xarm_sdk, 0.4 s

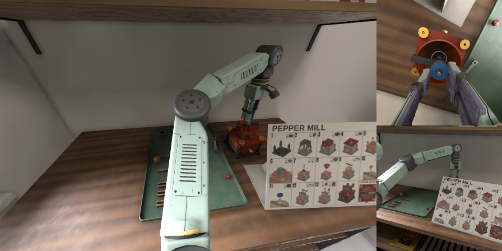R 769 -250 201, 0 -1 -100, -53 85 0, 29. Base. Camera 244 5 495, 82 5 -57, 6 -100 0
arm.set_servo_cartesian([769.1, -249.9, 201.1, -179.8, -0.4, -148.2])
arm.set_gripper_position(206)
base.move(0.0, 0.0, 0.0)

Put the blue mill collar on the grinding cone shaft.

arm.set_servo_cartesian([769.0, -250.1, 190.8, -179.8, -0.4, -148.2])
arm.set_gripper_position(160)
base.move(-0.2, 0.0, 0.0)
